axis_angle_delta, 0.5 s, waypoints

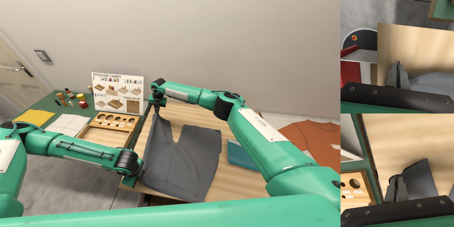R 704 54 264, 2 13 -99, -18 -97 -13, 5. L 316 149 177, 0 -1 -100, 96 -29 1, 4. Base. Camera 137 -3 820, 70 -4 -71, -6 -100 0

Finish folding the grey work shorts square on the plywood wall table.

right position: 0.0 -0.9 -1.6; rotation: 0.98 -0.19 0.00 17.3; gripper: 0.4
left position: 0.0 0.0 0.0; rotation: 0.77 0.62 -0.17 0.1; gripper: 0.4
base: 0.0 0.0 0.0
